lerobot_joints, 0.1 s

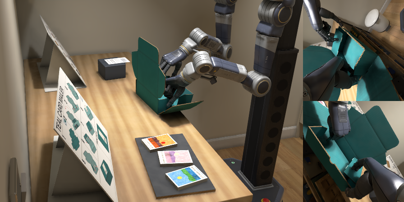R joints -19 -1 -19 113 -24 -66 10, 432 -29 911, 31 -15 -94, 88 41 22, 60, tips 15 10 124, 24 84 125, 6 88 125, -10 40 66, -22 39 59. L joints 10 11 -4 100 31 -83 -99, 492 173 877, 50 18 -85, -11 98 14, 0, tips 15 -43 123, 16 -55 126, 6 -45 63, -10 -43 56, -22 -41 51. Torso joints 630. Base. Camera 970 1481 1544, -27 -86 -43, -96 28 3
{"right_j1.pos": -19.3, "right_j2.pos": -0.6, "right_j3.pos": -18.6, "right_j4.pos": 113.2, "right_j5.pos": -24.3, "right_j6.pos": -66.4, "right_j7.pos": 9.5, "right_grip.pos": 63, "right_thumb_x.pos": 15.2, "right_thumb_y.pos": 10.4, "right_thumb_z.pos": 124.3, "right_index_x.pos": 23.8, "right_index_y.pos": 83.7, "right_index_z.pos": 125.4, "right_middle_x.pos": 6.4, "right_middle_y.pos": 87.9, "right_middle_z.pos": 125.4, "right_ring_x.pos": -9.7, "right_ring_y.pos": 39.9, "right_ring_z.pos": 66.2, "right_little_x.pos": -21.7, "right_little_y.pos": 39.1, "right_little_z.pos": 59.4, "left_j1.pos": 10.2, "left_j2.pos": 11.1, "left_j3.pos": -3.5, "left_j4.pos": 99.6, "left_j5.pos": 31.0, "left_j6.pos": -83.5, "left_j7.pos": -98.9, "left_grip.pos": 0, "left_thumb_x.pos": 15.3, "left_thumb_y.pos": -43.1, "left_thumb_z.pos": 123.5, "left_index_x.pos": 16.1, "left_index_y.pos": -54.9, "left_index_z.pos": 125.5, "left_middle_x.pos": 6.5, "left_middle_y.pos": -45.0, "left_middle_z.pos": 62.8, "left_ring_x.pos": -9.9, "left_ring_y.pos": -42.9, "left_ring_z.pos": 55.7, "left_little_x.pos": -21.7, "left_little_y.pos": -41.4, "left_little_z.pos": 51.2, "t1.pos": 629.7, "forward.pos": 0.0, "left.pos": 0.0, "turn_left.pos": 0.0}

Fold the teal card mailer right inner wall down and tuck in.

{"right_j1.pos": -18.7, "right_j2.pos": -0.8, "right_j3.pos": -17.9, "right_j4.pos": 112.8, "right_j5.pos": -23.0, "right_j6.pos": -64.7, "right_j7.pos": 7.9, "right_grip.pos": 32, "right_thumb_x.pos": 16.2, "right_thumb_y.pos": 34.4, "right_thumb_z.pos": 121.3, "right_index_x.pos": 22.8, "right_index_y.pos": 72.7, "right_index_z.pos": 124.4, "right_middle_x.pos": 6.4, "right_middle_y.pos": 73.9, "right_middle_z.pos": 123.4, "right_ring_x.pos": -9.7, "right_ring_y.pos": 39.9, "right_ring_z.pos": 63.2, "right_little_x.pos": -20.7, "right_little_y.pos": 39.1, "right_little_z.pos": 56.4, "left_j1.pos": 10.1, "left_j2.pos": 10.9, "left_j3.pos": -3.7, "left_j4.pos": 97.9, "left_j5.pos": 30.8, "left_j6.pos": -83.1, "left_j7.pos": -99.2, "left_grip.pos": 0, "left_thumb_x.pos": 18.8, "left_thumb_y.pos": -72.5, "left_thumb_z.pos": 108.4, "left_index_x.pos": 22.3, "left_index_y.pos": -23.9, "left_index_z.pos": 109.0, "left_middle_x.pos": 6.5, "left_middle_y.pos": -44.9, "left_middle_z.pos": 62.6, "left_ring_x.pos": -10.0, "left_ring_y.pos": -43.1, "left_ring_z.pos": 55.3, "left_little_x.pos": -21.0, "left_little_y.pos": -40.5, "left_little_z.pos": 52.0, "t1.pos": 628.8, "forward.pos": 0.0, "left.pos": 0.0, "turn_left.pos": 0.0}
